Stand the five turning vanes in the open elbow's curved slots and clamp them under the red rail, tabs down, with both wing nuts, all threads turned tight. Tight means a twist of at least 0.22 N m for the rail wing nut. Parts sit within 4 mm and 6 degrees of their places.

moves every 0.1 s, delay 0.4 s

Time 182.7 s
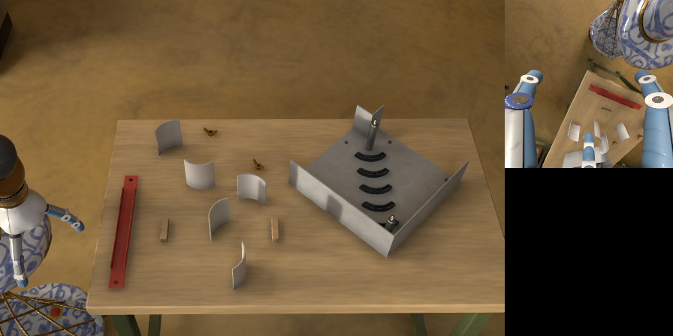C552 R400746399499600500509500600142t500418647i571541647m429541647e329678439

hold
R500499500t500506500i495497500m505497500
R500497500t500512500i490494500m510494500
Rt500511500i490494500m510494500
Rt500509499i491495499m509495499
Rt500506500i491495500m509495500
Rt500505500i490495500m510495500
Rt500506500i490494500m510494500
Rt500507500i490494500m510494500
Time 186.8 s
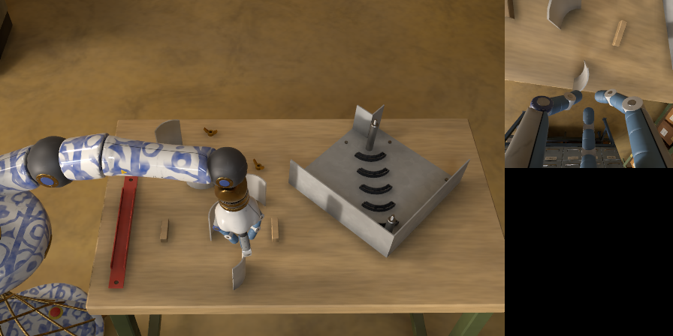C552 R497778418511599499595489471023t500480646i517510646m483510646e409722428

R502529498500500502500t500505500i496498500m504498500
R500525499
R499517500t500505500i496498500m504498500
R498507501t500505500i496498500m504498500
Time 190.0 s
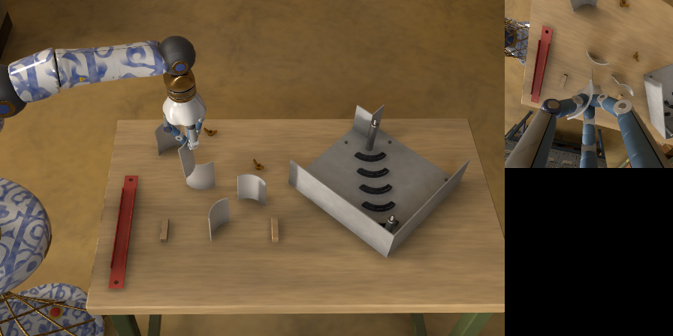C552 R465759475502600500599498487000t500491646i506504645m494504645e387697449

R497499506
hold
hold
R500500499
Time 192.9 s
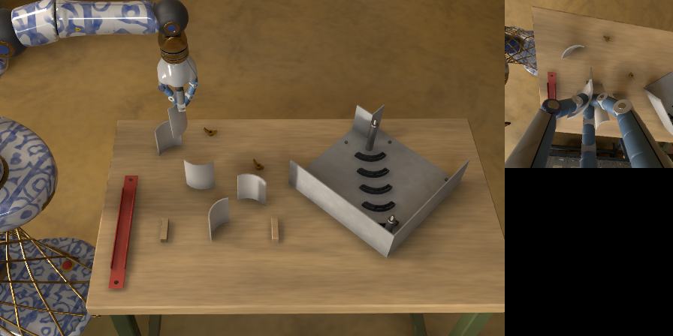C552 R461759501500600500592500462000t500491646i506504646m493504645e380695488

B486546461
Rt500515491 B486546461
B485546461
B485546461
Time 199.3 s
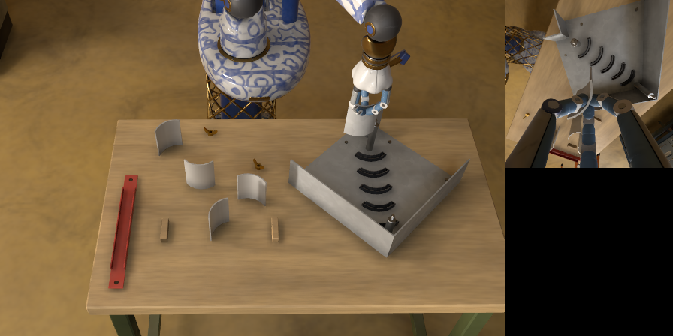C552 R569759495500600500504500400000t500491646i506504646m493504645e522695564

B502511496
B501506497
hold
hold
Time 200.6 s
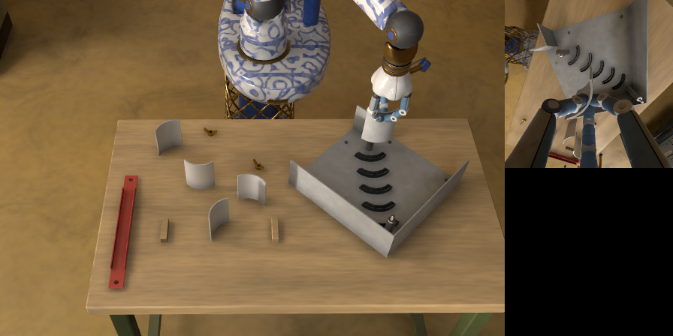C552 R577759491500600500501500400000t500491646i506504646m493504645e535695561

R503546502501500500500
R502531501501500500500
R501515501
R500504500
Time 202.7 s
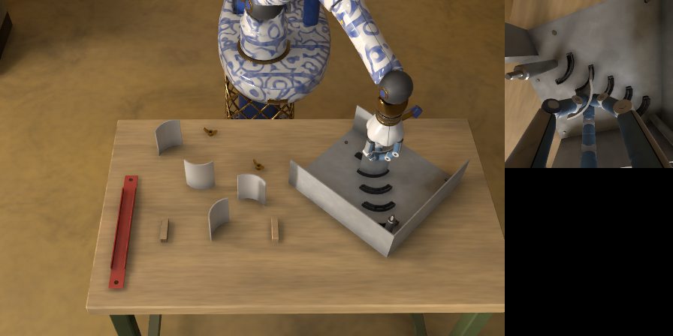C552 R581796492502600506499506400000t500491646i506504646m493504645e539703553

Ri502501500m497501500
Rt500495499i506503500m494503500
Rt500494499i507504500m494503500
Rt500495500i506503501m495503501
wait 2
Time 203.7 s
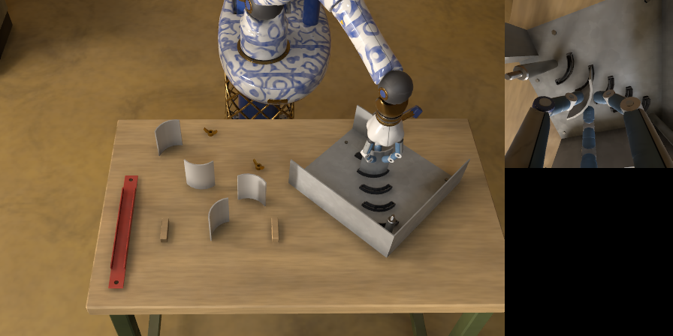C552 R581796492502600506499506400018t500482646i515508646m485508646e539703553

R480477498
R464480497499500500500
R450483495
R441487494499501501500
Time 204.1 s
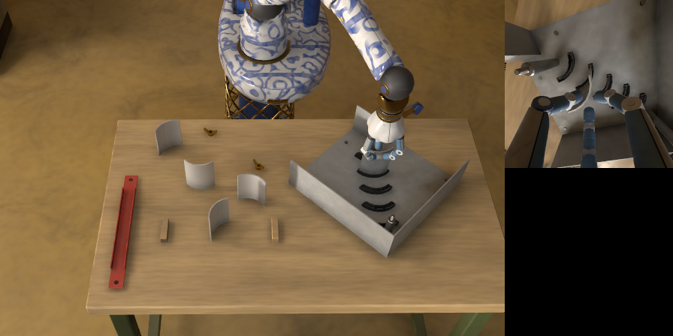C552 R580791491502600506499506400022t500480646i516509647m484510646e539702553

R439491493
R438494493
R438496494500501501500
R438497494499501501500
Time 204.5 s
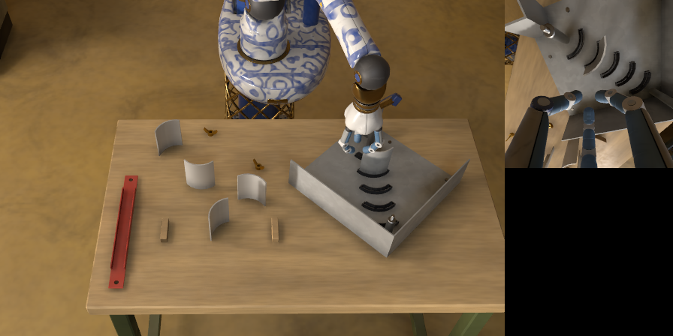C552 R563783490503600504498504400023t500480646i517510647m483510646e531696557

R438498493
R438500493499500501500
R438501493499501501500
R438501494499501501500
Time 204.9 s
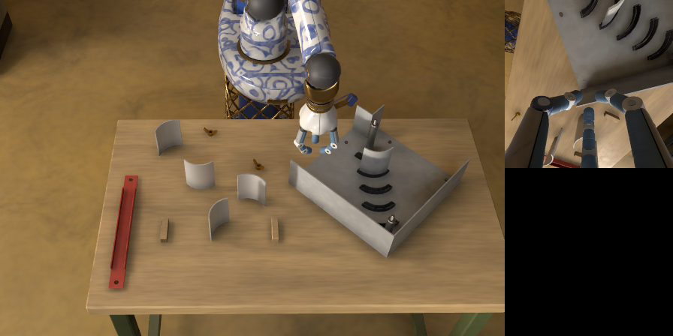C552 R536781487502600504497504400023t500480646i517510647m483510646e520692560

R438503494
R438505494499501501500
R439506493
R442508494499500502500
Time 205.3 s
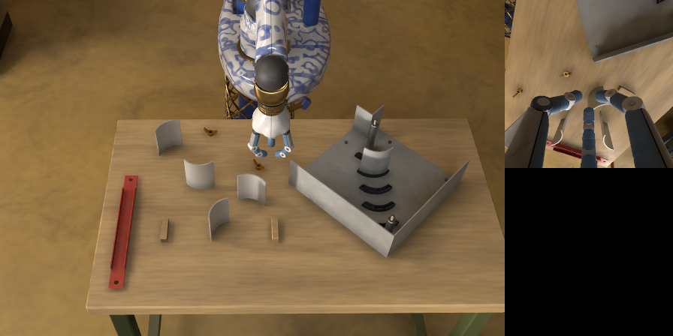C552 R509781485502600502496502400023t500480646i517510647m483510646e511691561

R448511495499500502500
R463512497499501501500
R477512498
R490508499
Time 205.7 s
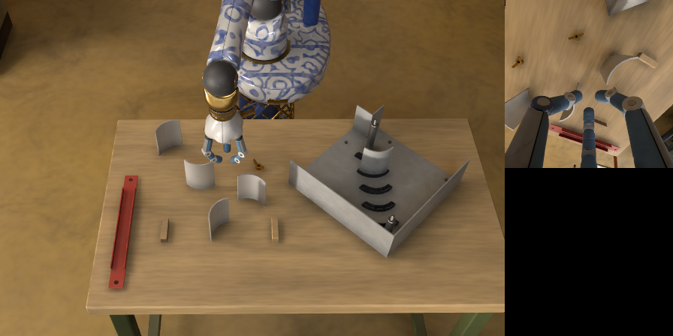C552 R485783482502600501495501400023t500480646i517510647m483510646e502694557

R497502499
hold
hold
R500507505
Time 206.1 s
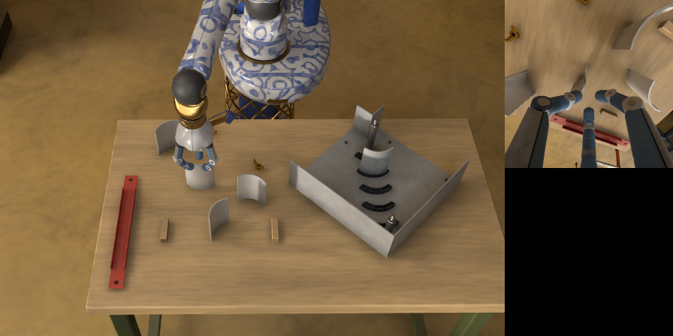C552 R468788481501600501495501400023t500480646i517510647m483510646e495699553

R500515508t500503500i497499500m502499500
R499518506499500500500t500505500i496498500m504498500
R500517503i496498500
R500510502t500505500i496497500m504498500
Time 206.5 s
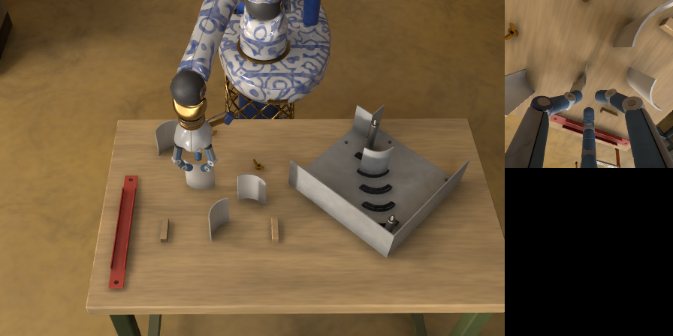C552 R468788481500600500495500400023t500480646i517510647m483510646e495699553

Rt500505500i496497500m504497500
Rt500505500i495497500m504497500
Rt500505500i495497500m504497500
Rt500505500i495497500m505498500
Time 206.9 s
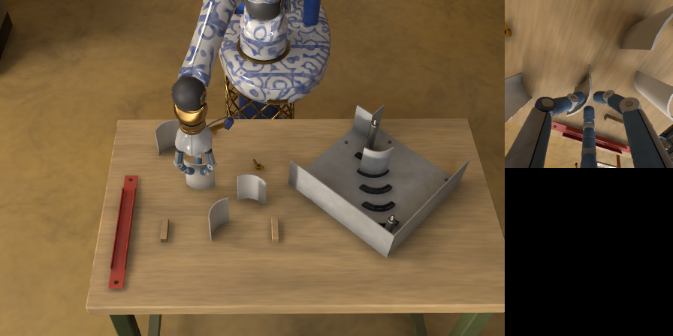C552 R467795483500600500495500400016t500484646i514508647m486508647e494699553

Rt500500499i499499500m503499500
R500500501t500504497i494496496m505497496
Rt500509495i489493492m510493493
Rt500513494i486491490m512491491
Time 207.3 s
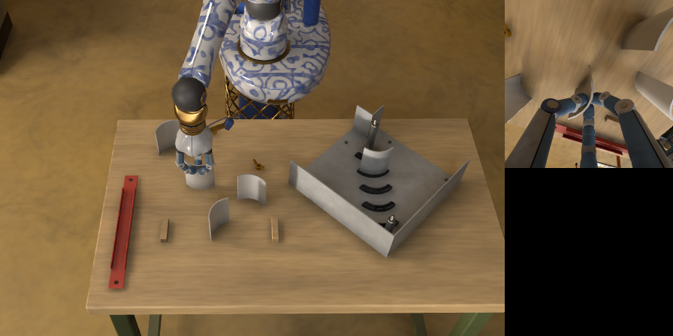C552 R467796483500600500495500400006t500489647i510505647m490506647e494699553

Rt500512494
R501497500i488491492
R502486500
R505472500
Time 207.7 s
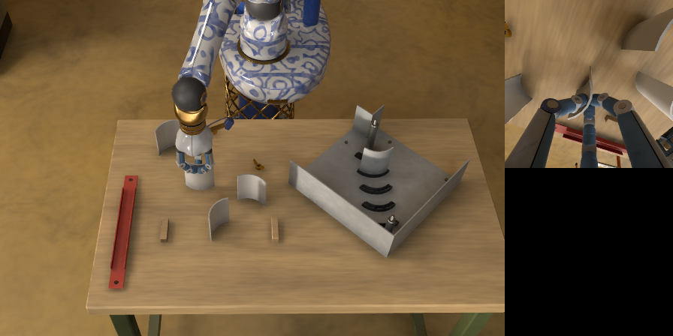C552 R467796484500600500495500400001t500491646i506504646m493505645e494699553

R516460500501499500500
R530454499
R544456498i489490492m510491493
R553463499501499500500
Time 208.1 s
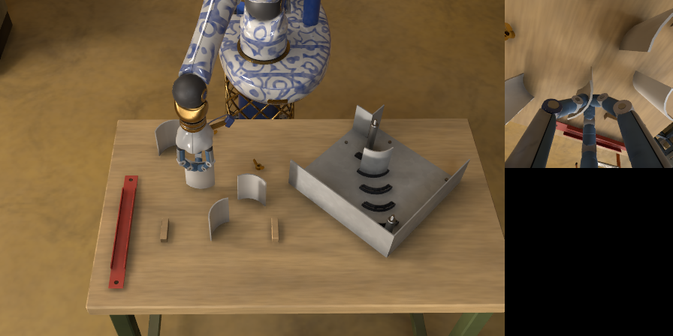C552 R468794484500600500495500400000t500491646i506504646m494505645e495698554

R559472498
R562479498501499499500
R564484498502499499500
R565488498m509490493
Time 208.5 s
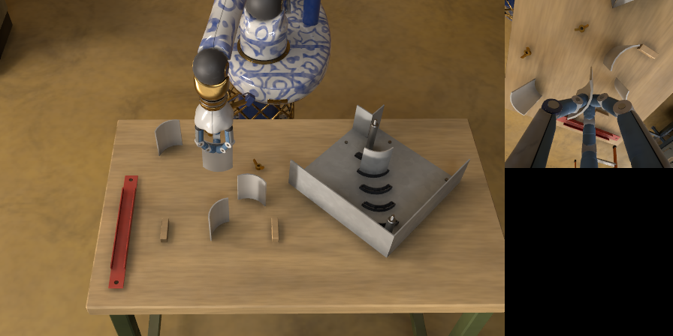C552 R480776483500600500495500400000t500491646i506504646m494504645e501693559

R566493498501499500500
R566497498501498499500
R566501497t500512493i490490492
R565505497501499499500
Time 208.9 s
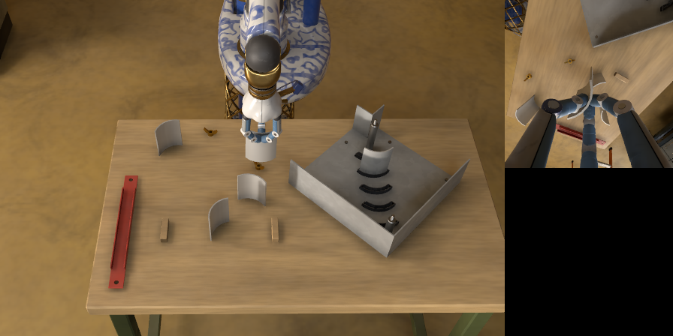C552 R506766482500600501497501400000t500491646i506504646m494504645e510690562

R565509498501499500500
R564513498501499500500
R562520498501499499500m508491493
R559527498
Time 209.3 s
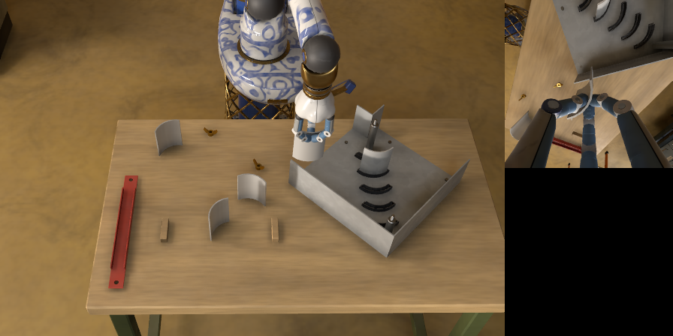C552 R535764481500600503499503400000t500491646i506504646m493504645e519693559

R550534498500499499500
R539539498
R523536498i491490493m507491494
R510527499
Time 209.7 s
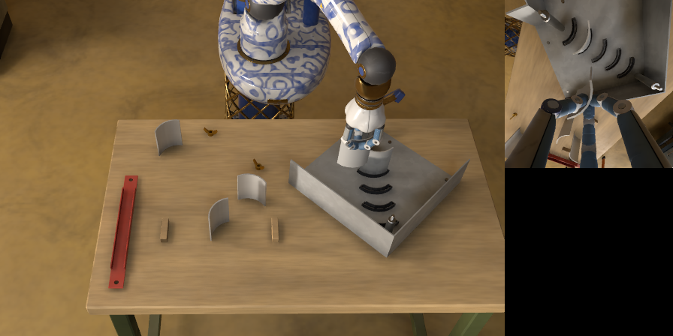C552 R563770480499600505500505400000t500491646i506504646m494504645e531701552

R502514500
R500504500
hold
hold
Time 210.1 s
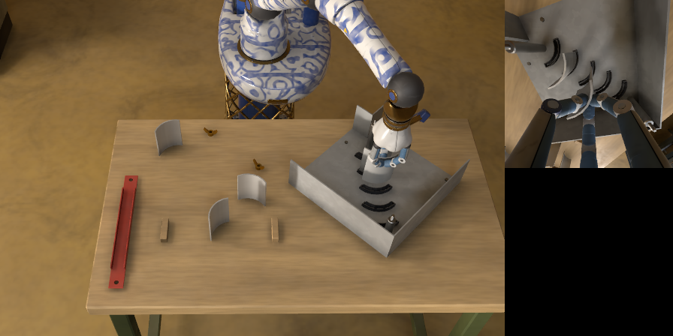C552 R581787479499600505501505400000t500491646i506504646m493504645e541711546

hold
hold
R499499500t500513493i492489493m506491495
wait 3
R500503500501501499500
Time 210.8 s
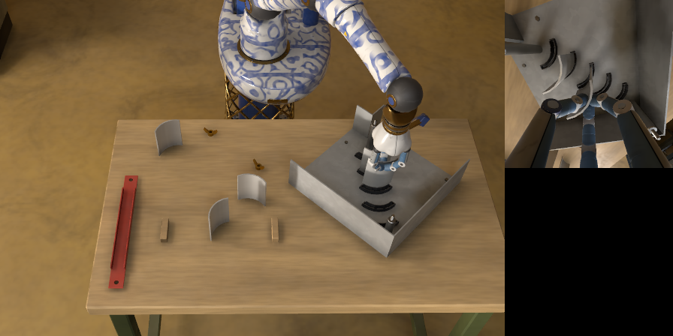C552 R581789479500600505501505400000t500491646i506504646m493504645e541711546

R500507500501503499500
R500510499
R500511500
R500511500
R500510500
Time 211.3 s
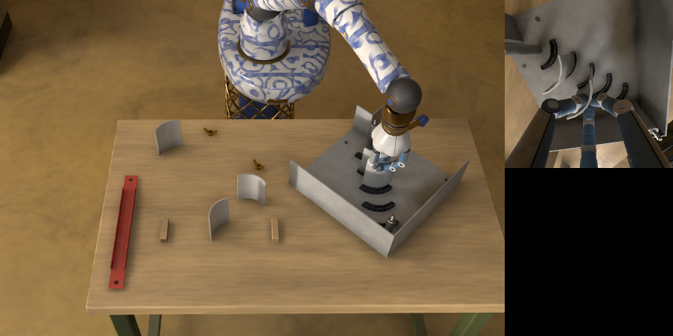C552 R581790479500600505501505400000t500491646i506503646m493504645e541711545

R500506500t500514492i493489493m505490495
hold
hold
R500500500t500511495i494493496m504494497
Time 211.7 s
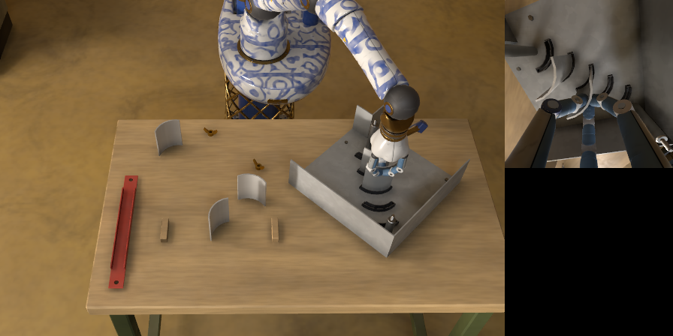C552 R581795479501600505499505400000t500491646i506503646m493504645e541713545

Rt500504498i498497499m501498499
Rt500499500i501500500m499500500
Rt500499500i501500500m499500500
Rt500498500i502501500m498501500
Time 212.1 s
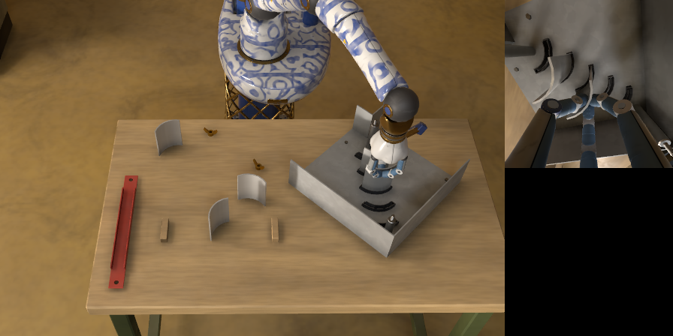C552 R581796479501600505499505400000t500491646i506503646m493503645e542713544

Ri502501500m498501500
Rt500495499i507503500m494503500
Rt500494499i507504500m494503500
Rt500495500m495503501
Rm497502501
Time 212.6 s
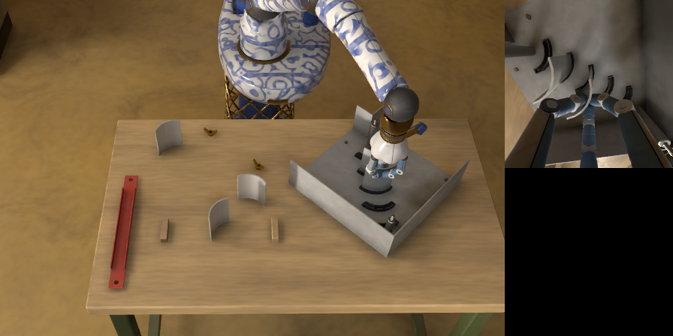C552 R581796479501600505499505400004t500488647i507505646m492505646e542713544

hold
hold
R499492499t500498500i502501500m497502500
R498483499500501500500
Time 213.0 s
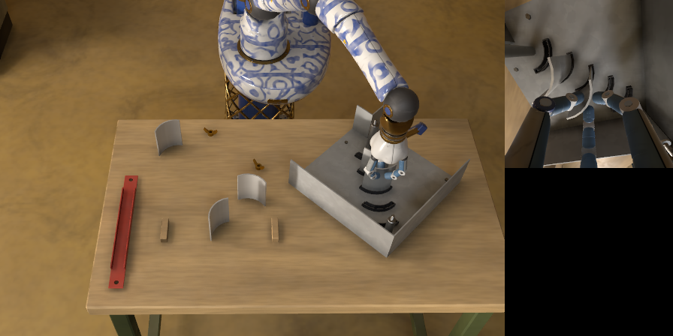C552 R581796479501600505499505400016t500482646i514508646m486508646e542713544

R490477502500505500500
R480475506501510500500
R464477510500519501500
R450482514500526502500
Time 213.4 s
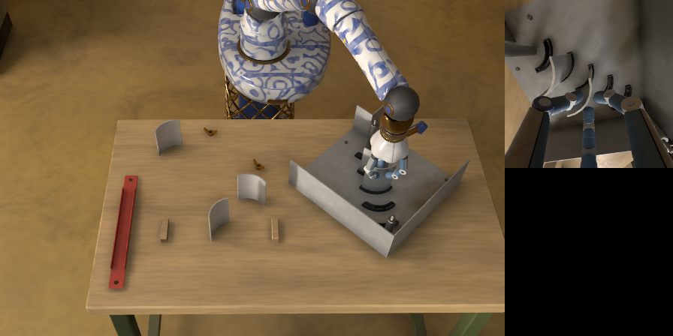C552 R581794478501600505499505400021t500481646i516509646m484509646e541713544

R442487518500530502500
R440491518500532502500
R439495518501532502500
R439497518501532502500
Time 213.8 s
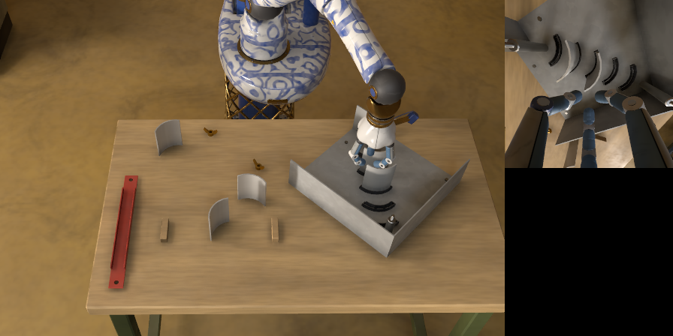C552 R569784481501600505477505403024t500480646i517510646m482510646e536705549

R439498517500532502500
R439499517500532502500
R439500518500532502500
R439501517500532502500
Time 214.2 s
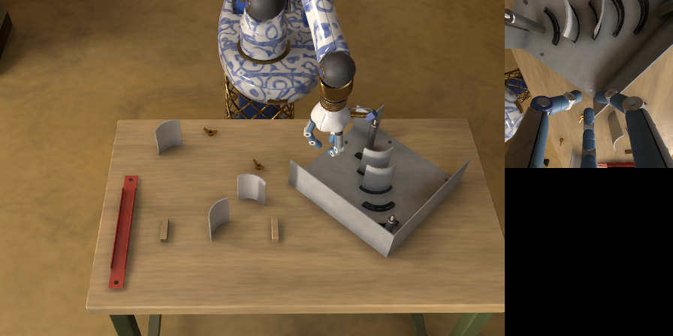C552 R543781489502600504435504424024t500480646i517510646m482510646e526692561

R439501518501532502500
R440502517501532501500
R440503517500531501500
R439504518500531502500
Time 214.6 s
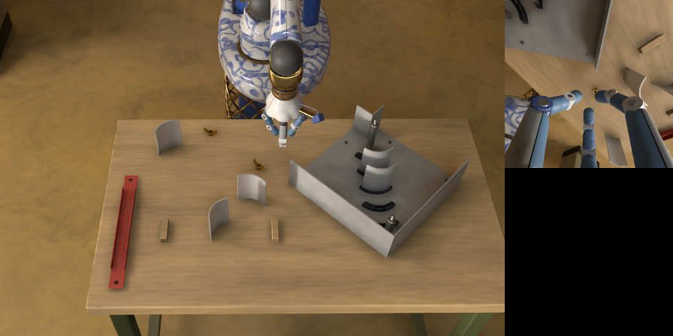C552 R517780497501600502407502463024t500480646i517510646m482510646e518686570

R439504518500532502500
R439505517500532501500
R439506517499532501500
R440507517499531501500
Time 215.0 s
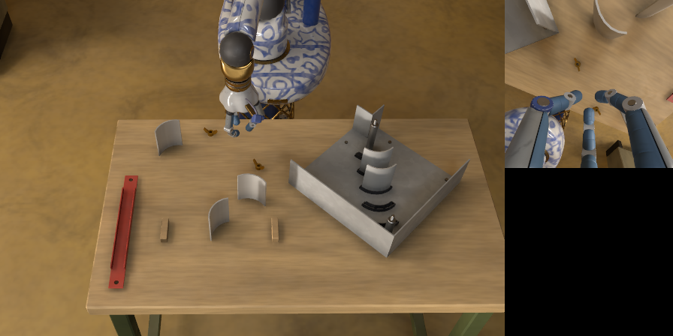C552 R490782505501600502401501510024t500480646i517510646m482510646e512684574

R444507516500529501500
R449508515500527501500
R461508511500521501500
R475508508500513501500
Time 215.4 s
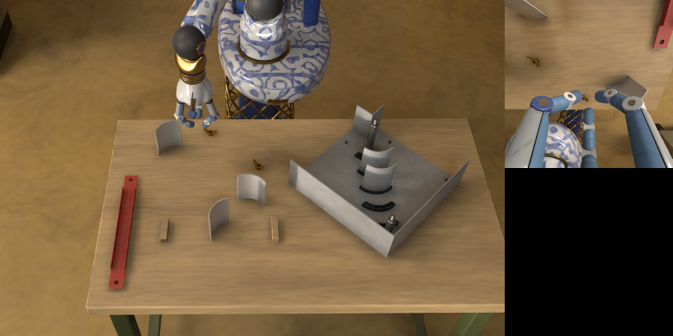C552 R464784513501600501417501555024t500480646i517510646m482510646e507685573

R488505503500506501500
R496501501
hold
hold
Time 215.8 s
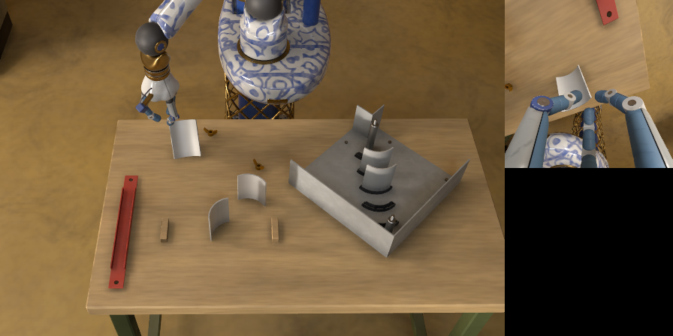C552 R446787519501600500440500580024t500480646i517510646m482510646e500688567

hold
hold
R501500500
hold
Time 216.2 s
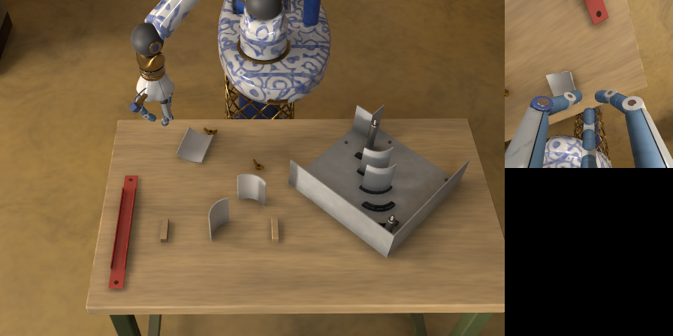C552 R443788520500600500444500583024t500480646i517510646m482510646e499689566

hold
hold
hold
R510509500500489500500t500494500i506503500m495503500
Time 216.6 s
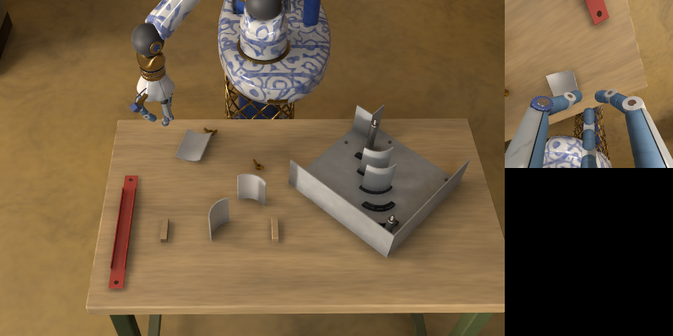C552 R443788520500600500444500583024t500480646i517510646m482510646e499689566

R521520501500476500500
R530527502499467501500
R534530503499462500500
R529525503500467500500
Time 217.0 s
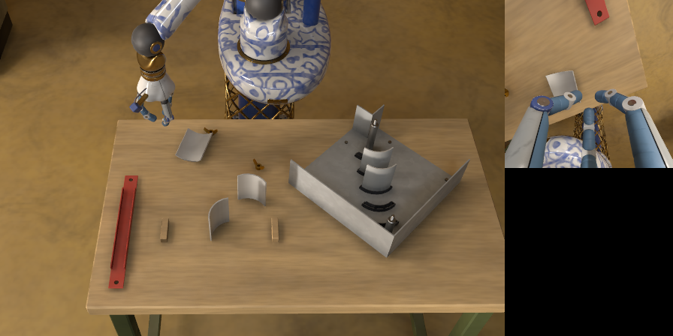C552 R443789520500600500442500582024t500480646i517510646m482510646e499689566

R521519502500476500500
R511510500500487500500
R503503500
hold
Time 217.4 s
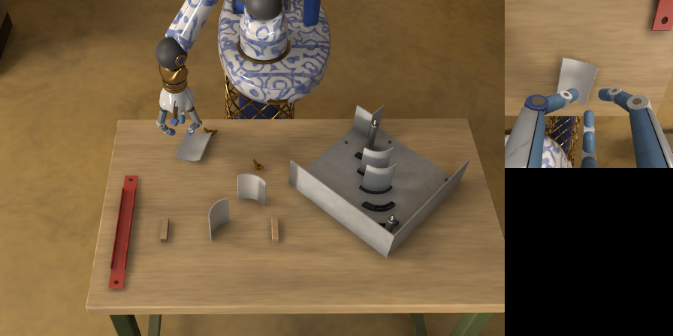C552 R456801520500600500410500544035t500474646i522513646m478513646e501688567

hold
R501510499500500500500
R502520499500499500500
R501521498
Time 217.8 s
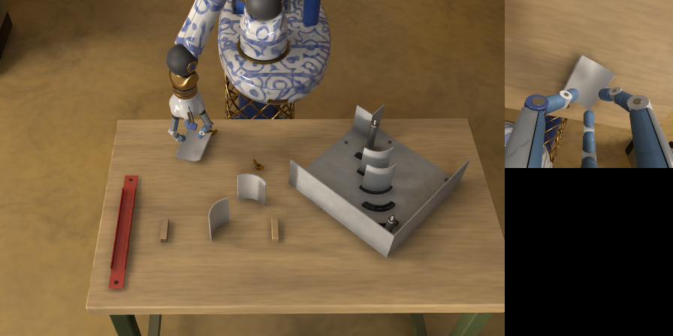C552 R460804521500600500404500528036t500474646i522513646m477513646e501688567

R501517499
R500513500
R497509500499501500500
R490504500499504500500
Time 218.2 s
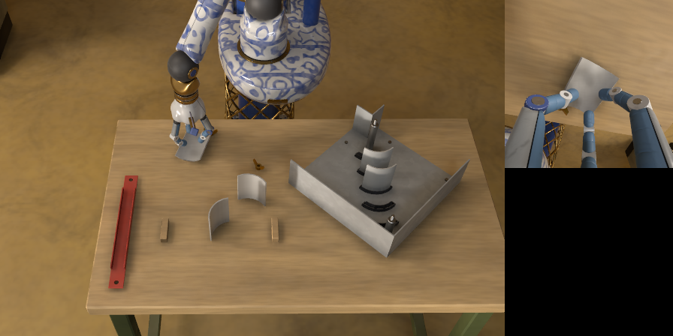C552 R461810520500600501404500528036t500474646i523513646m477513646e500690564

R482503500500507500500i500501501m500501501
R477502501500509500500i500502501m500502501
R476502502500509500500t500497502i501503502
R477502504i501504502m500504502
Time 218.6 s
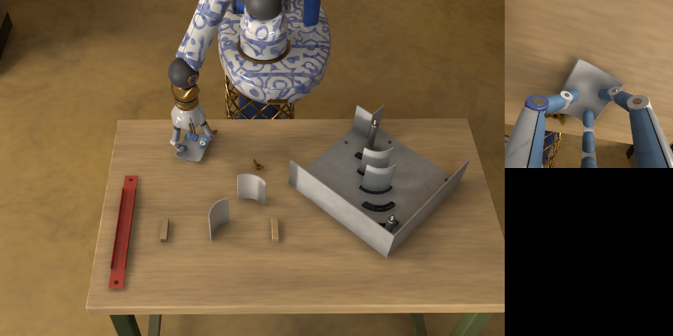C552 R460814520500600500404500529033t500476646i522512646m478512646e499692561

R477502507i501505502
R478503512500498500500t500496501m500505501
R480503515500495501500i502506501m500506501
R483503517500491501500i502507501
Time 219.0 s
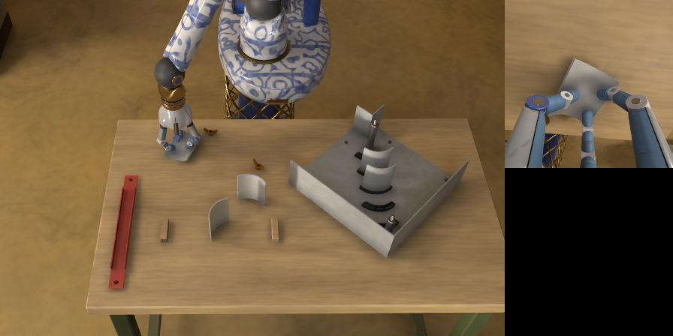C552 R452814520500600500408500539032t500476646i522510646m477510646e495694559

R484503518500489501500t500495502m499507502
R485503519501488500500i502507501
R485503520501488500500t500494503i502507502m498507502
R485503520500488500500t500494502i502507502m497507502
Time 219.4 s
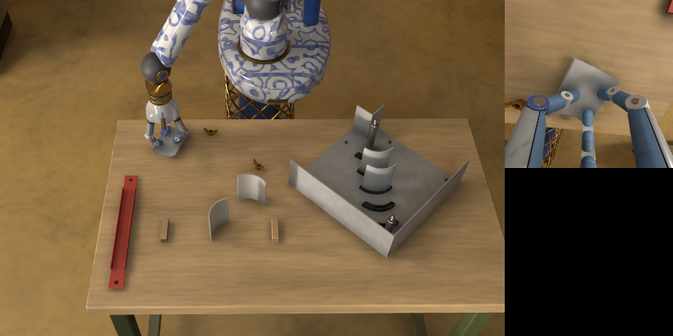C552 R443814526500600499406500535032t500476646i522510646m479511646e490695560

R486504519500488500500t500494502m496507502
R488504517501489501500m495506502
R489504515501491501500t500494502m494506502
R491504512501493500500m494506502
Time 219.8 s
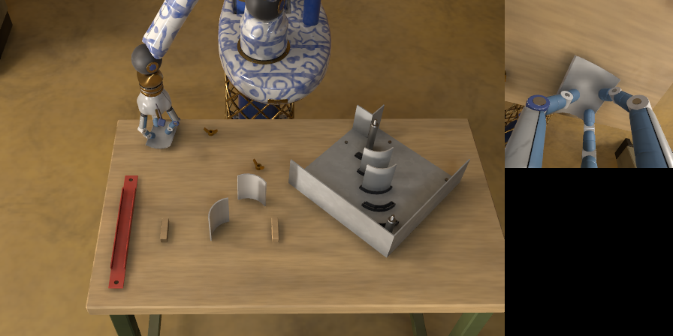C552 R437814533500600499402500518033t500475647i522512646m480512646e486694564

R493504509500495500500m493506502
R496502505t500493502m494505502
R497499504
R499493502501499500500t500493501
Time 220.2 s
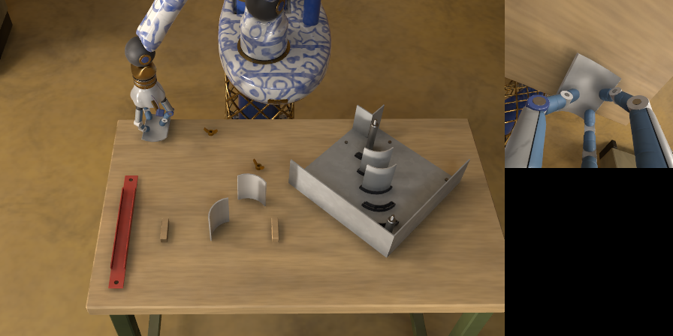C552 R432814540500600500400500503034t500475647i522514647m480513646e482693567

R500486501i502502501m496503501
R500483500t500501500i500497500m500499500
R500484500t500505499i499496499m503496499
R500490500i498496499m504496499
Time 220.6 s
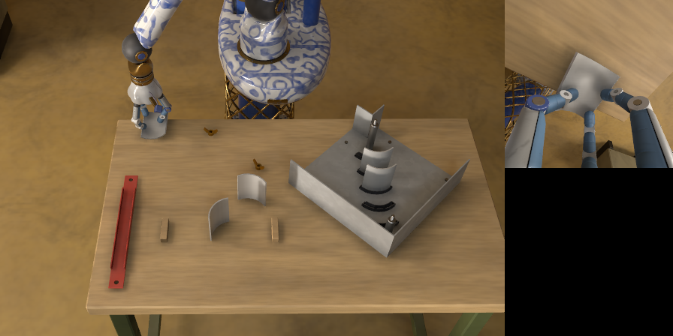C552 R431813542500600499400500500041t500472648i523517648m476516647e481693569

R500496500t500504499m503497499
hold
hold
hold
